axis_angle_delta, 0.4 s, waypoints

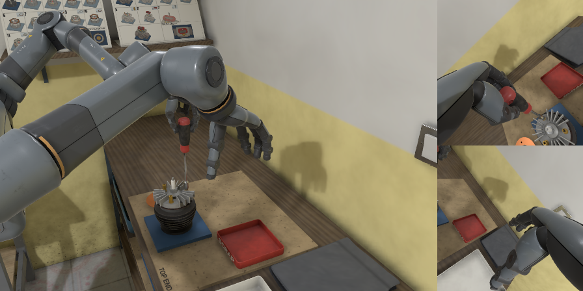R 515 -334 418, 0 0 -100, 94 35 0, 96, tips 17 -13 122, 29 106 123, 6 107 125, -18 107 121. L 548 16 352, -2 0 -100, -99 11 1, 23, tips 16 -28 123, 26 -69 125, 6 -65 123, -13 -42 57. Base. Camera 223 -862 738, 40 81 -43, 89 -45 -2

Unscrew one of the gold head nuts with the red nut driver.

right position: 0.0 -0.2 0.0; rotation: -0.69 -0.72 0.06 0.4; thumb: 0.0 0.0 0.0; index: 0.0 0.0 0.0; middle: 0.0 0.0 0.0; ring: 0.0 0.0 0.0
left position: 0.1 -0.2 0.0; rotation: 0.01 -0.01 1.00 56.5; gripper: 0.9; thumb: 0.2 -1.1 -0.3; index: -0.1 0.8 -0.2; middle: 0.0 0.3 -0.1; ring: 0.0 0.1 0.1
base: 0.0 0.0 -0.1
